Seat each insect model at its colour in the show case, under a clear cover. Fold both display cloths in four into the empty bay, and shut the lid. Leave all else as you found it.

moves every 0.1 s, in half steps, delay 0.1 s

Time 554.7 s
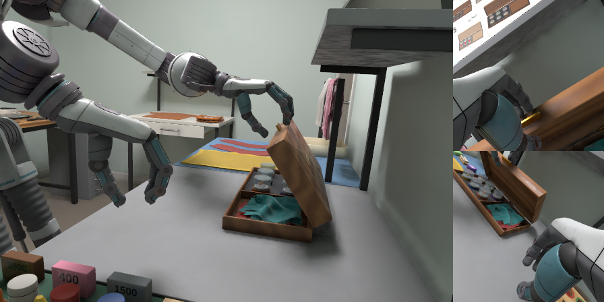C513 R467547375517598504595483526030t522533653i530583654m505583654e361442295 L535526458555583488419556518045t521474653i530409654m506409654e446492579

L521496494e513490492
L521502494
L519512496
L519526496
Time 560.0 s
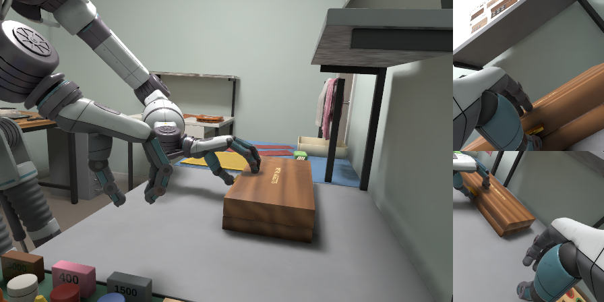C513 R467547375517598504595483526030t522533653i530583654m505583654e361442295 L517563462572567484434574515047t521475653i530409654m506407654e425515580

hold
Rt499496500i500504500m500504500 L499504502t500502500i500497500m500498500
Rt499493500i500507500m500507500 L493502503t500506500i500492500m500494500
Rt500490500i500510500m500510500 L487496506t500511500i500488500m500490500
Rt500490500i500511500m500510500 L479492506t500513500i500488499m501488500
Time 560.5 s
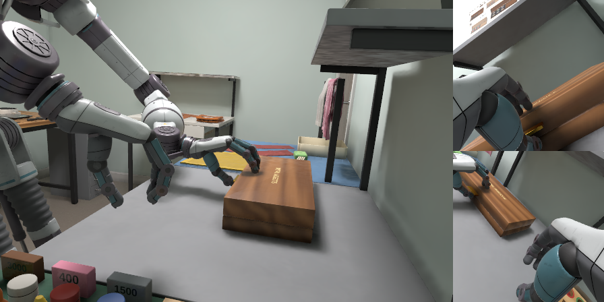C513 R467547375517598504595483526040t521527653i530588655m505589654e361442295 L517563462572568484434574515056t521479653i530403655m505403655e424515580

Rt500489500i500511500m500510500 L474490507501500503500t500512500i500490499m501489500
Rt500489500i500511500m500510500 L471492505t500511500i500491500m500490500e494494513
Rt500489500i500510500m500511500 L474488507502500504500t500511500i500491500m500491500
Rt500489500i500510500m500511500 L477486506501500506500t500511500i500491500m500490500
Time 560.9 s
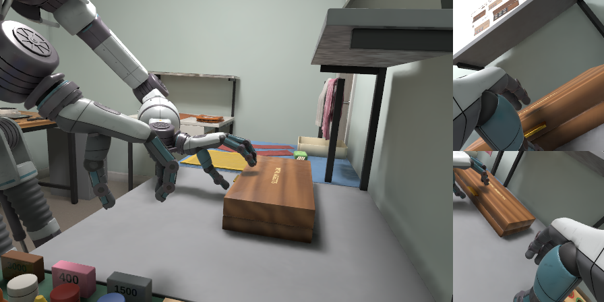C513 R467547375517598504595482526068t521514653i530603655m505602654e361442295 L511561463571569484433573515085t521494653i530389655m506389655e423514583

Rt500489500i500510500m500511500 L479482506502500508500t500511500i500490500m500490500
Rt500489500i500511500m500511500 L483478503502500508500t500511500m500489500
Rt500489500i500511500m500511500 L484474502502500508500t501510499i500494500m500489500
Rt500489500i500510500m500510500 L485476504502500508500i500494500
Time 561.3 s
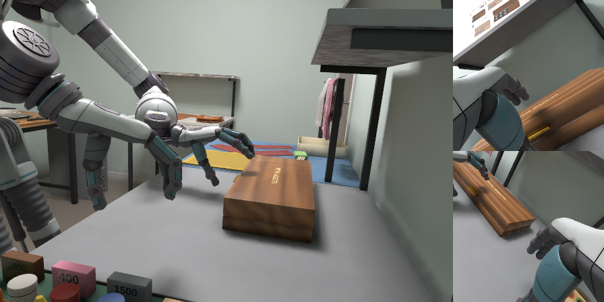C513 R467547375517598504595483526097t521500654i530617655m505617655e361442295 L507557464567572485429569516112t521509653i530377655m506375655e422512586

Rt500490499i500507500m501510500 L485476504502500508500i500494499
Rt500492498i500506499m501508500 L485474504502500508500t500501500e509484511
Ri500505499m500505500 L484474502502500508500e511482509
L484474502503500507500
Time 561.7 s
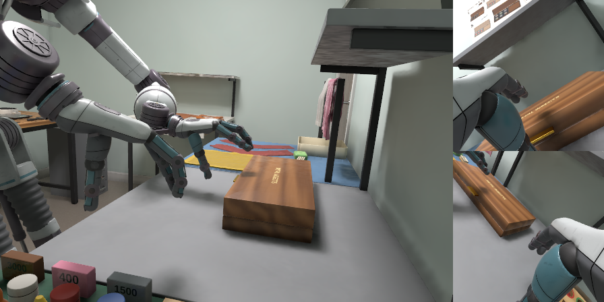C513 R467547375517598504595483526119t521487652i530628654m506629655e361442295 L504552465563576485426565517119t522514652i530370654m506370655e423510588

L486474503502500508500
L488474504503500509500
L491470503503500509500
L489472502503500509500
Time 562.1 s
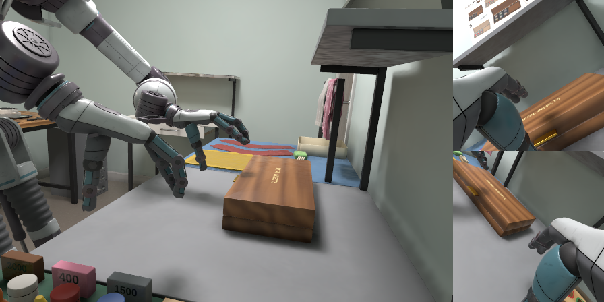C513 R467547375517598504595483526119t521486652i530629654m506630655e361442295 L501547466558580487422560518119t522514652i530370653m506370655e424507590

L489474502502500511500
L489472502502500511500e516480505
L491470503502500508500e517480504
L490474501502500508500e514482504
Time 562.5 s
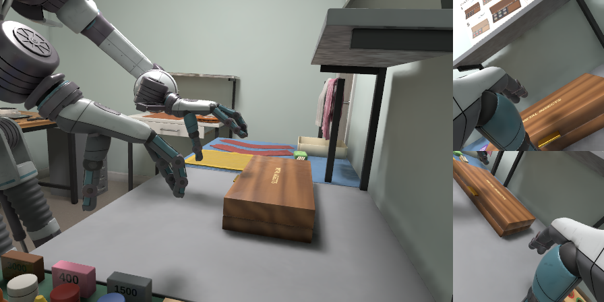C513 R467547375517598504595483526119t521486652i530629654m506630655e361442295 L499542466553584488418554519119t522514652i530370653m506370655e426504591

L492482502503500507500
L496484502502500504500
L497494501501500503500
hold
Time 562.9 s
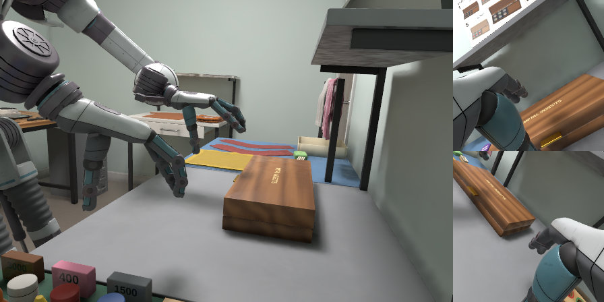C513 R467547375517598504595483526119t521486652i530629654m506630655e361442295 L497538467549586489416551519119t522514652i530370653m506370655e428501592

hold
hold
hold
hold
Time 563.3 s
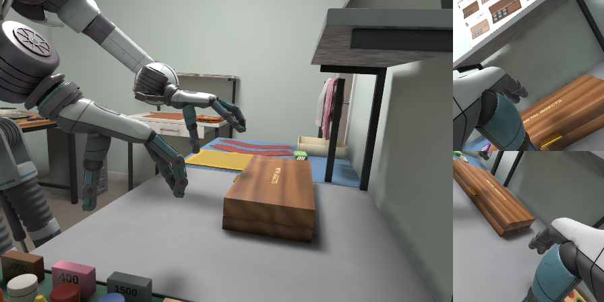C513 R467547375517598504595483526119t521486652i530629654m506630655e361442295 L497538467549586489416550519119t522514652i530370653m506370655e428501592

hold
hold
hold
hold
